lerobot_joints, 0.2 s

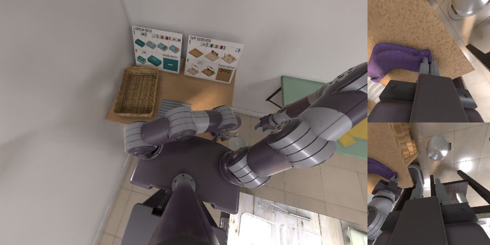R joints 34 28 24 113 1 14 -36, 330 -373 1001, 1 0 -100, 0 -100 0, 34. L joints -63 69 26 63 -25 26 33, 295 -175 815, 15 12 -98, -78 -59 -19, 7. Torso joints 844. Base. Camera -5 11 1693, 35 9 -93, 25 -97 0
{"right_j1.pos": 34.3, "right_j2.pos": 28.0, "right_j3.pos": 23.7, "right_j4.pos": 113.5, "right_j5.pos": 1.2, "right_j6.pos": 14.3, "right_j7.pos": -35.6, "right_grip.pos": 36, "left_j1.pos": -62.5, "left_j2.pos": 69.5, "left_j3.pos": 25.9, "left_j4.pos": 62.6, "left_j5.pos": -25.1, "left_j6.pos": 25.9, "left_j7.pos": 32.6, "left_grip.pos": 7, "t1.pos": 843.6, "forward.pos": 0.0, "left.pos": 0.0, "turn_left.pos": 0.0}

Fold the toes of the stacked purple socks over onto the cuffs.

{"right_j1.pos": 34.2, "right_j2.pos": 28.0, "right_j3.pos": 23.6, "right_j4.pos": 113.4, "right_j5.pos": 1.1, "right_j6.pos": 14.4, "right_j7.pos": -35.4, "right_grip.pos": 36, "left_j1.pos": -62.0, "left_j2.pos": 69.9, "left_j3.pos": 26.0, "left_j4.pos": 62.5, "left_j5.pos": -25.3, "left_j6.pos": 25.7, "left_j7.pos": 32.3, "left_grip.pos": 4, "t1.pos": 843.3, "forward.pos": 0.0, "left.pos": 0.2, "turn_left.pos": 0.0}
